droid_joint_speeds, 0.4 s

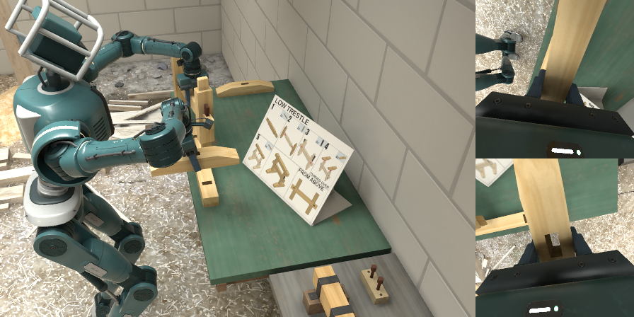R joints 116 34 -112 123 90 -72 -93, 403 -105 249, 26 -1 -97, 0 -100 1, 55. L joints 84 58 -80 101 88 -96 -38, 463 290 227, 0 0 -100, 99 15 0, 36. Torso joints 404. Base. Camera 255 -1338 1220, 18 77 -61, 97 -23 0

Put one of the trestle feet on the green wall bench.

[0.00, 0.00, 0.00, 0.00, 0.00, 0.00, 0.00, 0.59, 0.00, 0.00, 0.00, 0.00, 0.00, 0.00, 0.00, 1.00, 0.000, 0.036, 0.109, -0.005]
